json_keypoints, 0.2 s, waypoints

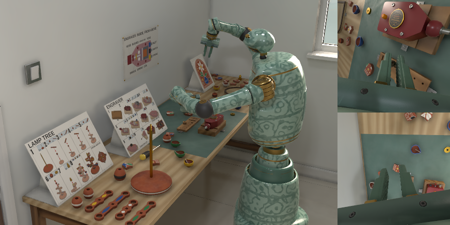R 454 -331 376, 20 -17 -96, -98 1 -20, 21. L 464 19 132, -40 -63 -67, 9 70 -71, 11. Base. Camera 117 2371 1079, 20 -91 -38, -98 -21 1
{"right": {"points": [429.6, -310.5, 492.1, 473.7, -331.4, 380.6, 433.6, -331.2, 372.2]}, "left": {"points": [512.2, 94.8, 212.0, 465.7, 29.9, 121.1, 463.0, 8.6, 142.8]}, "base": [0.0, 0.0, 0.000]}

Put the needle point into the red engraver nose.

{"right": {"points": [428.7, -309.9, 492.4, 473.2, -330.8, 381.0, 433.2, -330.7, 372.5]}, "left": {"points": [506.5, 132.2, 200.3, 455.6, 64.8, 113.8, 437.3, 57.4, 135.3]}}
